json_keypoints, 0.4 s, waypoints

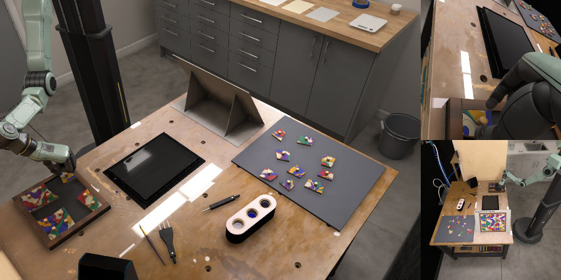R 544 325 53, 0 2 -100, -57 82 2, 18, tips 20 29 149, 21 79 150, 8 53 88, -13 49 78. Base. Camera 1145 1133 1027, -67 -25 -69, -35 94 0
{"arm": {"points": [544.4, 322.4, 173.2, 554.6, 309.4, 52.9, 533.0, 340.2, 53.6], "thumb": [19.6, 29.3, 148.6], "index": [20.8, 79.5, 150.3], "middle": [8.1, 52.7, 88.2], "ring": [-13.1, 48.7, 78.4]}, "base": [0.0, 0.0, 0.000]}

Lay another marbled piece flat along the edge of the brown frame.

{"arm": {"points": [536.7, 374.6, 231.8, 545.9, 361.1, 111.5, 526.4, 393.0, 112.2], "thumb": [19.5, 30.9, 148.6], "index": [20.6, 81.9, 150.3], "middle": [8.0, 52.7, 89.2], "ring": [-13.1, 48.8, 78.7]}, "base": [0.1, 0.0, 0.000]}
